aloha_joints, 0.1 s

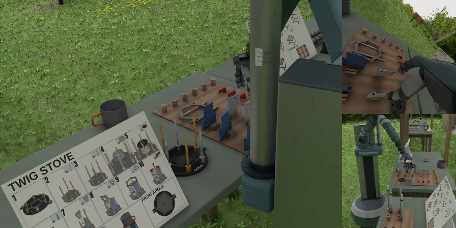R joints -48 37 103 7 0, 444 451 120, -4 -4 -100, 67 74 -6, 69, tips 15 7 125, 21 91 126, 5 91 125. Torso joints 655. Base. Camera -689 -88 737, 69 53 -49, 56 -82 -10
[-0.840, 0.643, 1.797, 0.116, 0.002, 0.72, 0.015, 0.007, 0.125, 0.021, 0.091, 0.126, 0.005, 0.091, 0.125, 0.655, 0.000, 0.000, 0.000]

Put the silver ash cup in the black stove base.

[-0.779, 0.734, 1.652, 0.181, -0.001, 0.73, 0.015, 0.004, 0.125, 0.021, 0.090, 0.126, 0.004, 0.089, 0.125, 0.655, 0.000, 0.000, 0.000]
